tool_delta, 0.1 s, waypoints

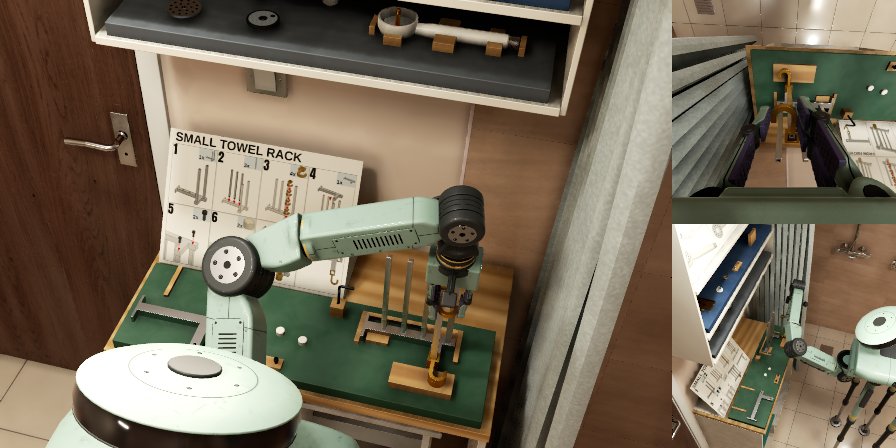R 206 1106 952, 4 99 14, -98 1 22, 33. Base. Camera 1375, 1 69 72, 100 -1 0

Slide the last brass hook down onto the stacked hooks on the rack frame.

R501500507499500501467 B500500500
